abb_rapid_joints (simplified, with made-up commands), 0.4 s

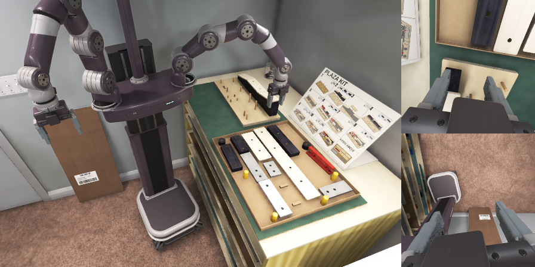R joints 44 -1 5 130 0 46 -44, 249 -369 351, 0 0 -100, 0 -100 0, 94. L joints 64 51 14 75 -1 41 -74, 271 625 153, -1 0 -100, -19 -98 0, 61. Torso joints 944. Base. Camera 1053 -238 919, -66 34 -66, 48 88 -2
T_ROB_R: MoveAbsJ [44.0,-1.2,5.3,129.9,0.0,46.1,-44.0], v10, fine, tool0;
T_ROB_R: g_MoveTo 94.0;
T_ROB_L: MoveAbsJ [64.1,50.6,14.2,74.5,-0.5,40.8,-74.4], v10, fine, tool0;
T_ROB_L: g_MoveTo 60.6;
Set_torso [944.1];
Set_base [0.0,0.0,0.0];

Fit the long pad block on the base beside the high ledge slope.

T_ROB_R: MoveAbsJ [44.0,-1.2,5.3,129.8,0.0,46.1,-44.1], v10, fine, tool0;
T_ROB_L: MoveAbsJ [54.1,60.0,13.3,66.4,0.1,39.9,-64.4], v300, fine, tool0;
Set_base [-0.1,0.0,0.0];
